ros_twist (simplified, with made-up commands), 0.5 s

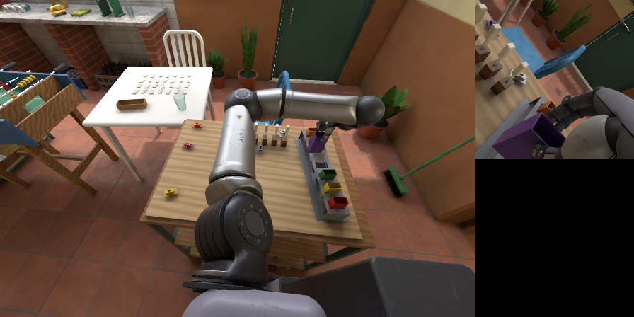R -197 -546 979, 0 0 -100, 8 -100 0, 19, tips 12 24 104, 20 55 105, 5 56 104, -9 36 47. Base. Head -85 52. Camera 55 -78 1419, 5 -61 -79, -100 -9 0

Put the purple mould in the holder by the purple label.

twist: {linear: {x: -0.049, y: 0.029, z: -0.067}, angular: {x: 0.00, y: 0.00, z: 0.00}}
gripper: {position: 0.005}
thumb: {thumb_x: 0.000, thumb_y: 0.000, thumb_z: 0.000}
index: {index_x: 0.000, index_y: 0.000, index_z: 0.000}
middle: {middle_x: 0.000, middle_y: 0.000, middle_z: 0.000}
ring: {ring_x: 0.000, ring_y: 0.000, ring_z: 0.000}
cmd_vel: {linear: {x: 0.000, y: 0.000}, angular: {z: 0.000}}
head: {pan: 0.00, tilt: 0.00}
